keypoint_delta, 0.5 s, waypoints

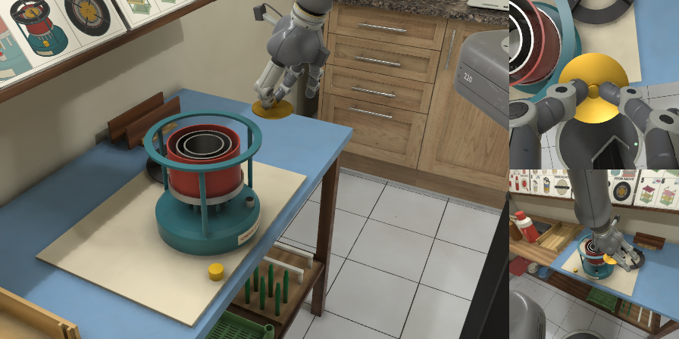R 38 444 926, -29 93 22, 63 1 78, 9, tips 0 -18 176, 30 95 176, 0 15 178, -30 94 176. Base. Camera 716, 0 56 83, 100 0 0

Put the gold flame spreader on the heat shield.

R399496447507501508495501493t500510496i500500500m500482493r500500500 B500500500
